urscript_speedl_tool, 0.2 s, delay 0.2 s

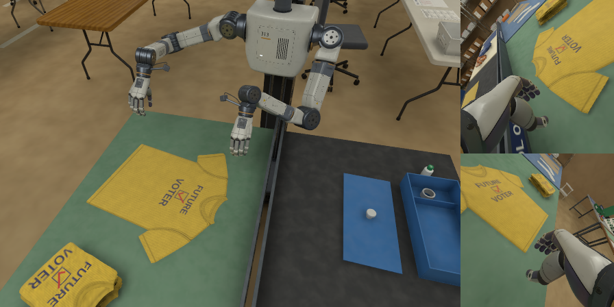R -378 807 1075, 0 100 1, -30 1 -95, 52, tips 15 14 125, 21 80 125, 4 81 125, -12 80 122, -27 82 109. L 25 861 883, 0 100 1, 31 -1 95, 52, tips 15 -14 125, 21 -81 126, 4 -81 125, -12 -80 122, -27 -82 109. Camera 1769, 0 71 70, 100 0 0

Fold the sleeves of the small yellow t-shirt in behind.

speedl(in_tool([-0.005, 0.150, 0.106, 0.00, 0.01, 0.10]), a=5) # right
rq_move(126) # right
set_thumb([-0.002, -0.059, 0.006]) # right
set_index([0.000, 0.029, 0.001]) # right
set_middle([0.000, 0.008, 0.002]) # right
set_ring([0.000, 0.000, 0.000]) # right
set_little([0.000, 0.000, 0.000]) # right
speedl(in_tool([0.021, -0.140, 0.050, -0.03, 0.01, 0.11]), a=5) # left
rq_move(153) # left
set_thumb([-0.002, 0.012, 0.002]) # left
set_index([0.000, 0.006, 0.001]) # left
set_middle([0.000, 0.006, 0.003]) # left
set_ring([0.000, 0.000, 0.000]) # left
set_little([0.000, 0.000, 0.000]) # left
